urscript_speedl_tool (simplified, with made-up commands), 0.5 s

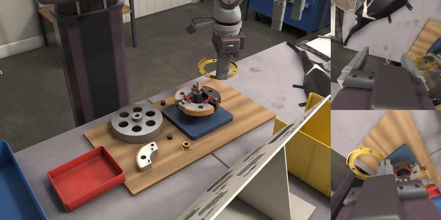R 145 489 806, -1 100 -1, 9 -1 -100, 3. L 346 404 961, 1 100 0, -73 1 -68, 94. Base. Camera 596, -1 60 80, 100 2 0

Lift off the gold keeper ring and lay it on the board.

right: speedl(in_tool([0.017, -0.027, 0.150, 0.00, 0.00, 0.00]), a=5)
right: rq_move(255)
left: speedl(in_tool([0.000, 0.000, 0.000, 0.00, 0.00, 0.00]), a=5)
left: rq_move(0)
set_base([0.000, 0.000, 0.000])
